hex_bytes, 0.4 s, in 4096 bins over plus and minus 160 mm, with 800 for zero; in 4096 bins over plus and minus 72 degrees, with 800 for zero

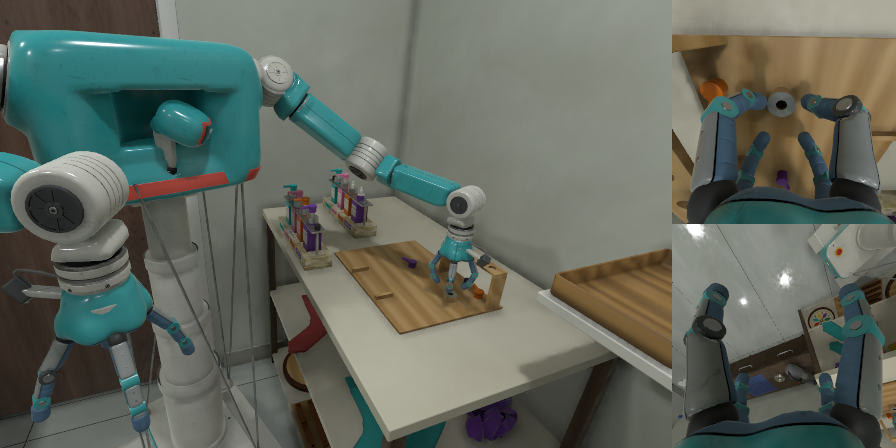R -227 328 307, 0 100 0, 75 0 66, 126, tips 0 -73 123, 72 0 123, 0 72 123, -72 0 123. L 310 484 782, 0 100 0, -38 0 -92, 50, tips 0 32 123, 32 0 123, 0 -32 123, -32 0 123. Base. Camera 542, 2 40 92, 100 -4 0

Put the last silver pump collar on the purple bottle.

8008008008008008000008008008008008008008008008008008008008247F69028007FE7F09EB8008008007EF80080780080080080C8007FF800800800
